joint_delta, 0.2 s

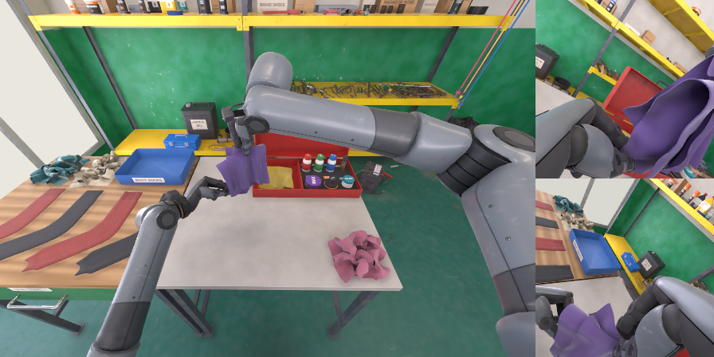R joints 86 43 -65 103 69 -69 47, 591 71 1159, 0 1 -100, 82 57 1, 1, tips 13 32 124, 24 48 124, 6 50 126, -14 43 57. L joints -1 14 -4 119 55 -48 43, 576 120 1013, 20 -94 -29, -98 -20 -2, 0, tips 15 -41 124, 24 -51 125, 6 -47 124, -14 -43 57. Torso joints 700. Base. Head 0 42. Camera 134 0 1462, 74 0 -67, 0 -100 0

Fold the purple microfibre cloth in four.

R498503501503501500499499t509538483i498481490m500481488r500500499 L513522505516486470515500t507463480i498521490m500517489r500500500 B500500500 E499500
